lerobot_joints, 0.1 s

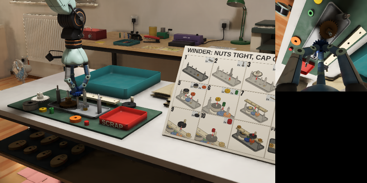R joints 0 33 101 0 38 -5, 490 0 98, 0 0 -100, 100 8 0, 10, tips 0 -14 146, 11 6 147, -12 6 146. Torso joints 276. Base. Camera -369 -826 460, 80 52 -31, 54 -84 -1
{"j1.pos": 0.1, "j2.pos": 33.2, "j3.pos": 101.4, "j4.pos": 0.2, "j5.pos": 37.7, "j6.pos": -4.9, "grip.pos": 7, "thumb_x.pos": 0.0, "thumb_y.pos": -13.8, "thumb_z.pos": 146.1, "index_x.pos": 10.9, "index_y.pos": 6.4, "index_z.pos": 146.7, "middle_x.pos": -11.7, "middle_y.pos": 5.9, "middle_z.pos": 146.4, "t1.pos": 276.3, "forward.pos": 0.0, "left.pos": 0.0, "turn_left.pos": 0.0}

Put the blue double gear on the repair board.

{"j1.pos": 0.1, "j2.pos": 31.5, "j3.pos": 101.1, "j4.pos": 0.2, "j5.pos": 39.8, "j6.pos": -4.9, "grip.pos": 0, "thumb_x.pos": 0.0, "thumb_y.pos": -5.7, "thumb_z.pos": 142.0, "index_x.pos": -1.3, "index_y.pos": -0.1, "index_z.pos": 139.5, "middle_x.pos": -0.2, "middle_y.pos": -0.2, "middle_z.pos": 140.0, "t1.pos": 276.3, "forward.pos": 0.0, "left.pos": 0.0, "turn_left.pos": 0.0}
